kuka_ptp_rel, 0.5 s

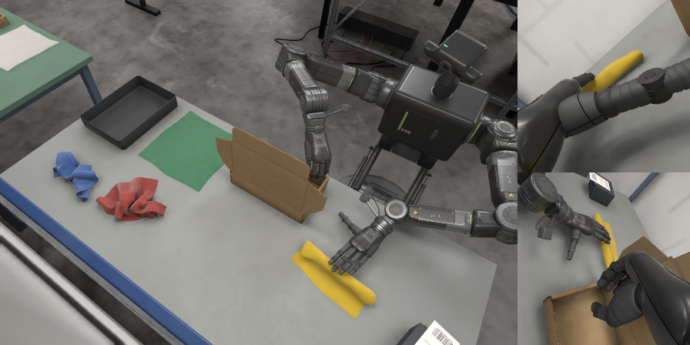R joints -46 118 77 107 109 -64 1, 494 -221 1005, 0 0 -100, 71 70 0, 25, tips 15 27 124, 21 67 125, 4 67 125, -13 67 121, -28 69 109. L joints 99 22 -108 99 14 -56 96, 630 -17 819, 47 -14 -87, -83 26 -49, 96, tips 122 -2 32, 26 -138 104, 4 -145 110, -16 -138 104, -38 -120 89. Torso joints 173. Base. Camera 1171 -32 1883, -51 -31 -80, -55 83 3

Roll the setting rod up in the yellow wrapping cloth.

R: PTP_REL {A1 -0.07, A2 0.08, A3 -0.01, A4 -0.18, A5 0.04, A6 0.01, A7 -0.11}
R: GRIP(25.7)
L: PTP_REL {A1 -1.08, A2 -1.27, A3 0.23, A4 -3.83, A5 -0.25, A6 2.28, A7 -0.55}
